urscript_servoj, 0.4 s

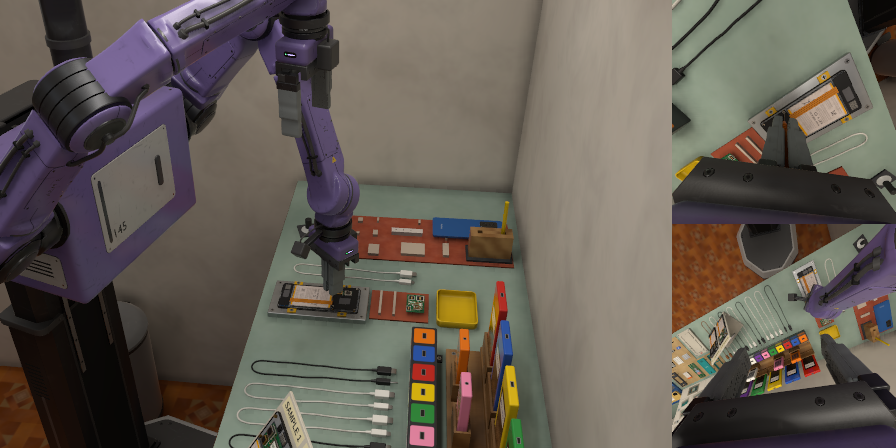R joints 143 -2 76 59 93 133 -168, 419 60 493, 0 0 -100, 0 100 0, 94. L joints 144 -3 11 122 -3 -26 87, 411 176 77, 0 -1 -100, -87 49 0, 7. Torso joints 750. Base. Camera 837 -819 955, -32 76 -56, 92 39 0
servoj([2.4888, -0.0311, 1.3248, 1.0239, 1.6312, 2.3300, -2.9356]) # right
rq_move(0) # right
servoj([2.5172, -0.0505, 0.1894, 2.1284, -0.0515, -0.4580, 1.5164]) # left
rq_move(235) # left
set_torso([0.750])
set_base([0.000, 0.000, 0.0000])

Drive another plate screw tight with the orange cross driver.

servoj([2.5143, -0.0492, 0.1875, 2.1234, -0.0514, -0.4607, 1.5148]) # left
rq_move(255) # left
set_base([0.000, 0.000, -0.0003])
